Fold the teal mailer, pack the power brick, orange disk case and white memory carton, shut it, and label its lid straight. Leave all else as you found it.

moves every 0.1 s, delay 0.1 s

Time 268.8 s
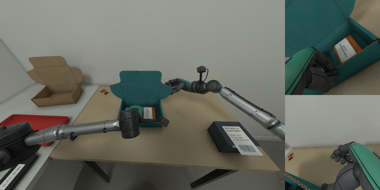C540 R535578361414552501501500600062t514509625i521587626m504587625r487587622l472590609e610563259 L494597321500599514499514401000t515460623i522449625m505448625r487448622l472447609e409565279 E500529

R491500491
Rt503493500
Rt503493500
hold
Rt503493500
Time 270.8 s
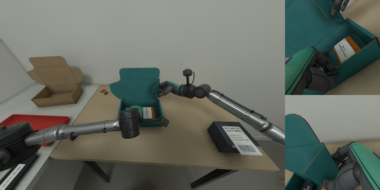C539 R518578354414552500501501600033t515521624i521569626m504569625r487568622l473573609e608564262 L494597321500599514499514401000t515460623i520448625m505449625r488449622l472448609e410565279 E500529

R496501502i500494500m500495500r500494500l500495500
R495502497i500494500m500495500r500494500l500495500
R495502495i500494500m500495500r500494500l500495500 Lm501509496
Ri500494500m500495500r500498499l500495500
Ri500493500m500494500l500495500
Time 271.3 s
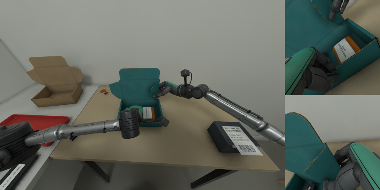C539 R516578354414552501501501600028t514518624i521560626m504561626r487561623l473566609e608564262 L494597321500599514499514401000t515460623i520449625m503449625r488449621l473448609e409565279 E500529

Rt502516497i499494497m500497498r501496498l500492500
Rt504531492i499488494m500495496
Rt506542485i499482491m500492495r501495498l500495500
Rt504531488i499482491m500490495r501493498 Li499517492r501506497l500501500
Rt502523490i498480491m500488495r501493497l500496500
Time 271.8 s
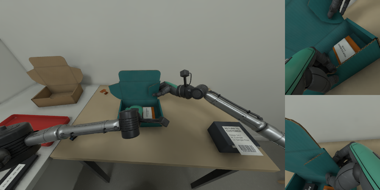C539 R515578354414552501501500600003t516537621i522553624m504557623r488559621l473557609e608565262 L494597321500599514499514401000t515460623i520449625m502449625r488449621l473448609e410565279 E500529

Rt502523490m501487496l500495500
Rt502524489i496479491
Rt503526488i498478490m501486495r500494498l500496500 Li497516492l501502499
Rt503527488i499477490m500486494l501498499
hold
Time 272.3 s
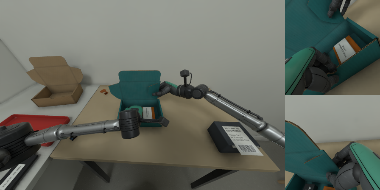C539 R515578354414552501501500600001t515536622i521551625m504554625r488557620l472552610e608565262 L494597321500599514499514401000t516460623i522449625m502449625r488449621l472448609e410565279 E500529

Ri498478489l502498499 Lt506466482i501517492
Rt504529487m503486493r501495498l501500500
Rt504528488i499480490m503487493
R499501498499499500500t502514495i499490496m502494497r500498499
R499500499499497500500t500500499i499500500m501500500r500501500l499500500
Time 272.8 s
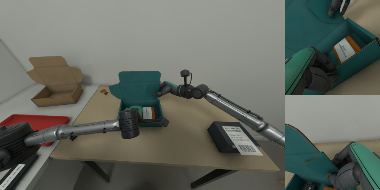C539 R516578354414552501501500600001t514534622i521549625m502553625r488555620l473551609e608565262 L494597321500599514499514401000t516460623i523449625m502449625r488449621l472448609e409565279 E500529

R499499499499496500500t500499500i500501500m500501500l500501500
R500499498t500499500i500502500m499502500r500502500l500502500 Lt504466482i497516492m502510495l500502499
R501500496t500499500i500502499m499502499r500502500l500503500
R502500495t501498499i500502499m499502499r500503500l500504500
R504500496t501492501i500513499m500510500r500509500l500514500
